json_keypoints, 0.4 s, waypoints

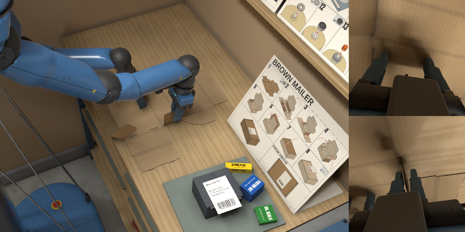R 570 -97 47, -17 1 -98, -1 -100 0, 16. L 489 67 18, 23 1 -97, 5 -100 0, 73. Base. Camera 95 -1051 1255, 29 59 -75, 90 -43 1
{"right": {"points": [590.6, -97.3, 165.1, 570.1, -78.5, 47.0, 569.8, -114.6, 46.8]}, "left": {"points": [460.4, 65.1, 134.2, 490.8, 20.3, 17.5, 486.3, 112.8, 17.6]}, "base": [0.0, 0.0, 0.000]}

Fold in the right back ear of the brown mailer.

{"right": {"points": [592.9, -97.4, 163.5, 572.1, -80.6, 45.4, 571.8, -112.8, 45.2]}, "left": {"points": [460.5, 65.9, 123.3, 490.2, 20.4, 6.6, 485.8, 113.8, 6.5]}, "base": [-0.1, 0.3, 0.001]}
